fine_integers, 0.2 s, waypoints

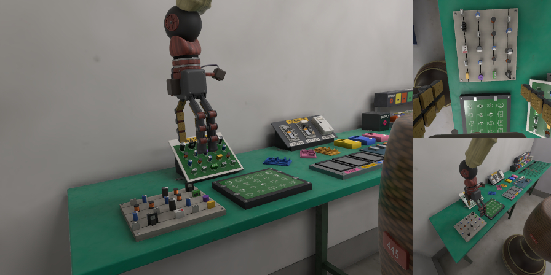R 521 -263 954, -1 0 -100, 50 -87 -1, 132. Base. Camera 439 401 1111, 8 -98 -20, -100 -6 -7
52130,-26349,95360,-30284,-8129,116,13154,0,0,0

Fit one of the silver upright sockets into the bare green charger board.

52350,-21886,89666,-30326,-8000,42,8394,0,-17,-4
